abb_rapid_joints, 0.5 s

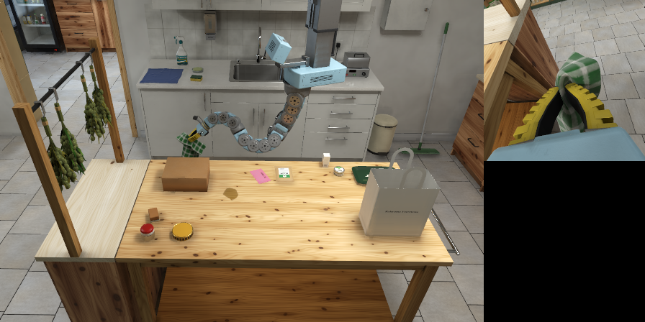R joints 37 9 -19 30 -18 -33 -34, 723 -262 918, 75 -15 -64, -19 -98 0, 3. Torso joints 173. Base. Camera 1130 1779 2207, -29 -76 -58, -94 35 1
MoveAbsJ [36.6,8.6,-19.5,30.2,-17.6,-33.1,-33.9], vmax, fine, tool0;
g_MoveTo 2.6;
Set_torso [173.2];
Set_base [0.0,0.0,0.0];

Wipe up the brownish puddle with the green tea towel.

MoveAbsJ [36.7,8.4,-19.5,30.1,-17.4,-32.9,-33.9], vmax, fine, tool0;
g_MoveTo 3.0;
Set_torso [226.6];
Set_base [0.1,0.0,0.0];
